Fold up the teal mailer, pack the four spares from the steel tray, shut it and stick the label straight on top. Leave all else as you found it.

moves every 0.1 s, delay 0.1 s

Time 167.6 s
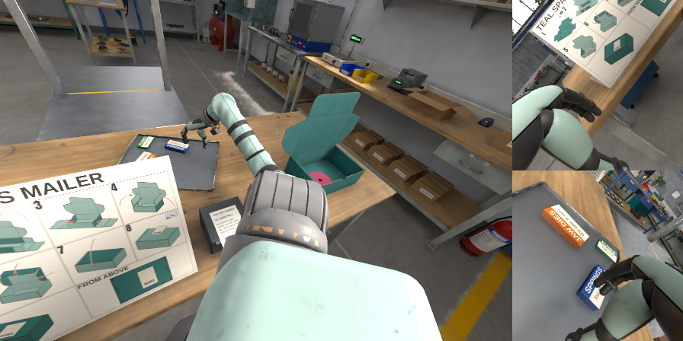C545 R459618396497600501402497519058t513502605i517573605m504570605e527602342 L400615187494598520526521406061t512498604i517424605m504423606e453567100 E424542

Rt500505500m500495500
Ri500496500m500495500
Rt500504500i501495500m500495500
Rt500504500i501495500m500495500
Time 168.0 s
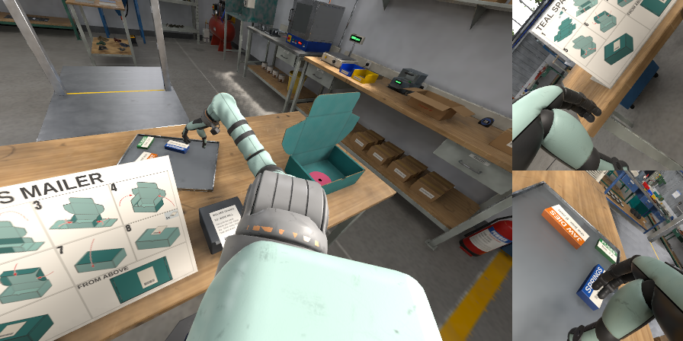C545 R459618396497600501402497519047t513506605i517568605m504564605e527602342 L400614187494598520526521406061t512498604i517424605m504423606e453567100 E424542

Rt500505500i500495500m500495500
Rt500505500i500495500m500495500
Rt500505500i500495500m500495500
Rt500505500i500495500m500495500
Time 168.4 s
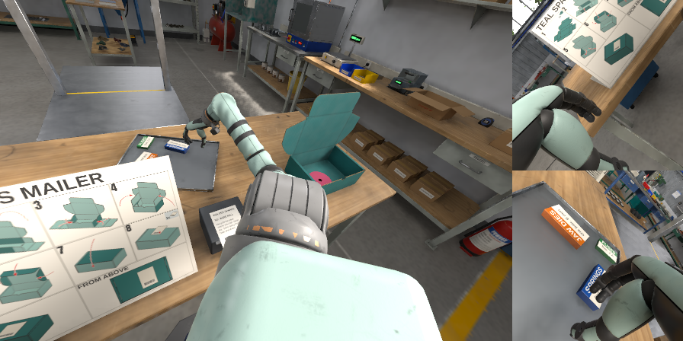C545 R459618396497600501402497519035t513512605i518561605m504558605e527602342 L400614187494598520526521406061t512498604i517424605m504423606e453567100 E424542

Rt500505500i500495500m500495500
Rt500505500i500495500m500495500
Rt500505500i500494500m500495500
Rt500505500i500494500m500495500
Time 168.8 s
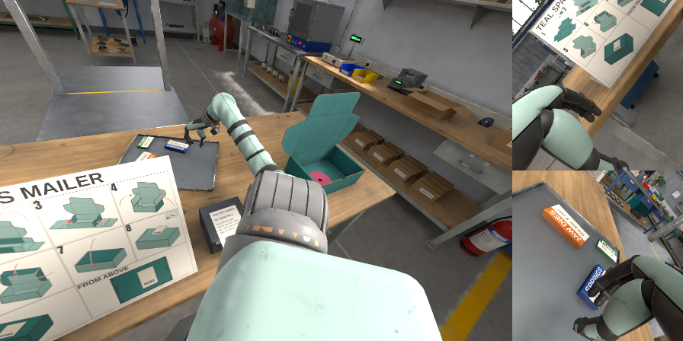C545 R459618396497600501402497519023t513518605i518555606m504552605e527602342 L400614187494598520526521406061t512498604i517424605m504423606e453567100 E424542

Rt500506500i500494500m500495500
Rt500506500i500494500m500495500
Rt500506500i500494500m500495500
Rt500506500i500494500m500495500
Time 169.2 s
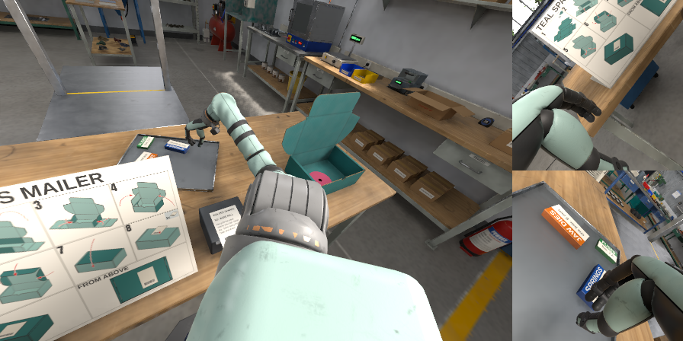C545 R459618396497600501402497519009t513525605i518548606m504546605e527602342 L400614187494598520526521406061t512498604i517424605m504423606e453567100 E424542

Rt500506500i500494500m500496500
Rt500506500
Rt500506500e506495503
Rt500506500e516485508
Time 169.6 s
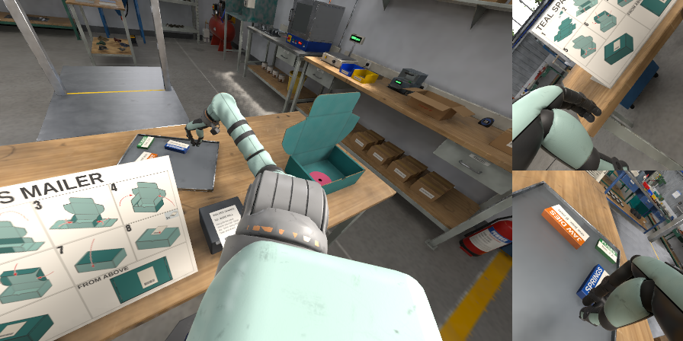C545 R459618396497600501402497519000t513531605i518541605m504542605e528601343 L400614187494598520526521406061t512498604i517424605m504423606e453567100 E424542

Rt500503499i500499499e522477511
Rt500507498i499496499m500498499e522474511
Rt500504498i500498499m500499499e516479509
Rt501505498
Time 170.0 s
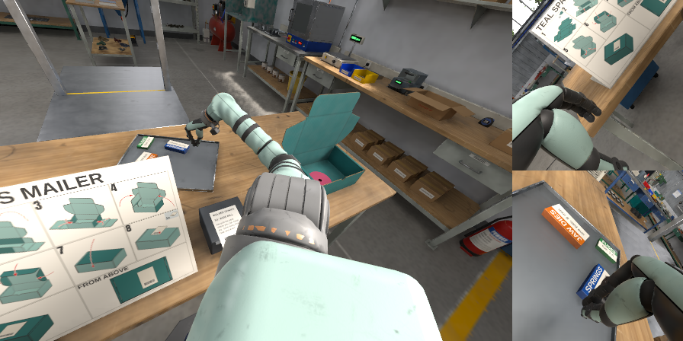C545 R459618396498600501402497519000t512533605i518541605m504541605e537591347 L400614187494598520526521406061t512498604i517424605m504423606e453567100 E424542

hold
Rm500499500
Ri499497499
hold
Rt500501500i500501501m500501500
Rt500490502i501515503m500506501
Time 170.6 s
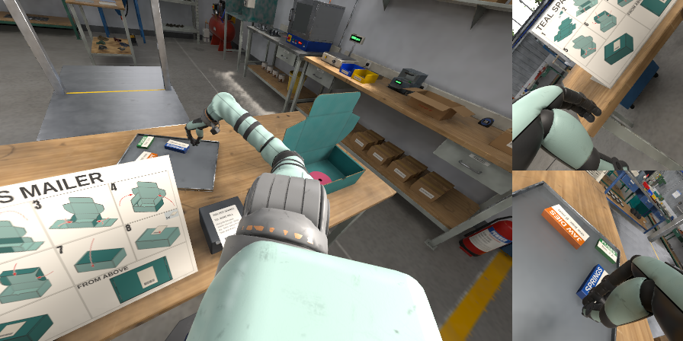C545 R459618396497600501402497519000t513534604i518543606m504541605e538591347 L400614187494598520526521406061t512498604i517424605m504423606e453567100 E424542

Rt500473503i501532502m499523504
Rt500464501i500541499m499540502
Rt501471498i499531497m500537499
Rt500478496
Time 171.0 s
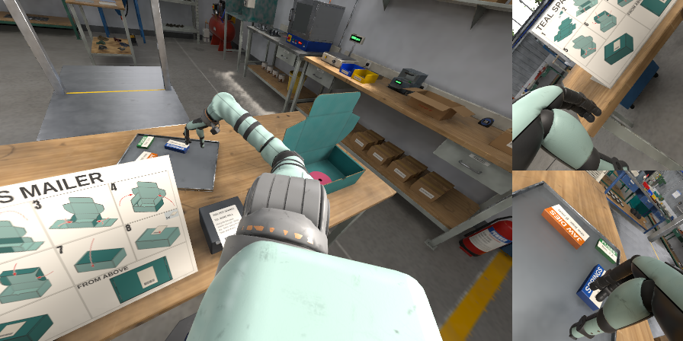C545 R459618396497600501402497519064t513502606i518580607m503577608e538591347 L400614187494598520526521406061t512498604i517424605m504423606e453567100 E424542

Ri500510497m501511497
Ri500507498m500506498
Rt500503500i500502499m500501499
R498498500500506500500t500506501i500495501m500496500
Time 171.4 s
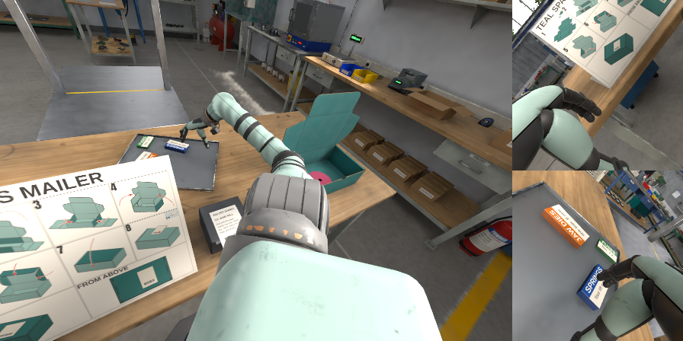C545 R459618396497600501402497519081t513491604i518588605m503588605e538591347 L400614187494598520526521406061t512498604i517424605m504423606e453567100 E424542

R494498502500514500500i500494501m500495500
R493498503500518500500t500503500i500498500m500499500
R492498503500519500500t500507501i500497500m500499500
R492499503500519500500t500500501i500500499m500498500
